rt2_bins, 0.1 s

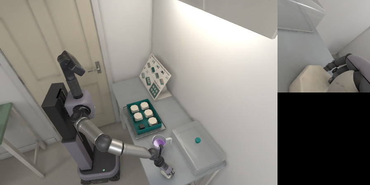R 614 -455 24, 12 12 -99, 70 -72 0, 44, tips 13 0 105, 12 76 105, 6 36 62, -8 34 55. Base. Camera 415 -841 1099, 6 73 -68, 99 -11 -3

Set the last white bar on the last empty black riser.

0 128 128 128 128 128 128 167 128 134 128 128 123 128 128 128 126 128 128 126 128 128 128
